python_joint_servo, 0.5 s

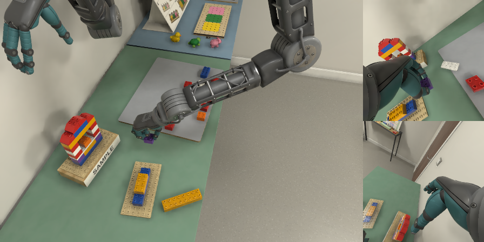R joints 5 -7 -31 142 -24 -115 14, 379 -85 475, 0 0 -100, 100 0 0, 96, tips 15 -12 123, 21 106 124, 4 106 125, -13 107 122. L joints -13 28 -44 103 33 -43 -39, 241 36 87, 1 0 -100, -28 96 0, 25, tips 15 -26 124, 24 -66 125, 5 -67 125, -10 -43 56. Torso joints 625. Base. Camera 653 391 800, -56 -31 -77, -47 88 0
right.servo_j([0.088, -0.122, -0.548, 2.479, -0.413, -2.003, 0.247])
right.gripper.move(0.096)
right.move_thumb(0.015, -0.012, 0.123)
right.move_index(0.021, 0.106, 0.124)
right.move_middle(0.004, 0.106, 0.125)
right.move_ring(-0.013, 0.107, 0.122)
left.servo_j([-0.223, 0.482, -0.770, 1.805, 0.575, -0.755, -0.686])
left.gripper.move(0.025)
left.move_thumb(0.015, -0.026, 0.124)
left.move_index(0.024, -0.066, 0.125)
left.move_middle(0.005, -0.067, 0.125)
left.move_ring(-0.010, -0.043, 0.056)
torso.move(0.625)
base.move(0.000, 0.000, 0.000)

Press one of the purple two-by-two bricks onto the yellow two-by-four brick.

right.servo_j([0.088, -0.122, -0.548, 2.480, -0.413, -2.004, 0.246])
left.servo_j([-0.051, 0.471, -0.710, 1.641, 0.762, -0.764, -0.765])
left.gripper.move(0.010)
left.move_thumb(0.019, -0.065, 0.106)
left.move_index(0.021, -0.045, 0.117)
left.move_middle(0.005, -0.047, 0.116)
left.move_ring(-0.010, -0.043, 0.055)
